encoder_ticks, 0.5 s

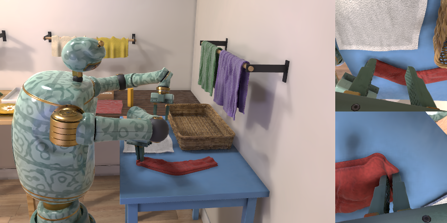R joints 95 -9 -101 97 111 -103 85, 362 102 15, 8 -6 -100, -80 59 -10, 7. L joints 88 59 -64 107 144 -117 -20, 471 251 161, -10 -33 -94, 95 -31 0, 47. Torso joints 236. Base. Camera 261 -1232 715, 15 93 -33, 99 -15 4
3133,1950,900,3146,3310,873,3018,7,3052,2723,1322,3263,3688,713,1818,47,236,0,0,2048

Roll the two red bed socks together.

3137,1985,933,3158,3336,882,2983,7,3053,2723,1322,3262,3688,713,1818,47,236,0,0,2048
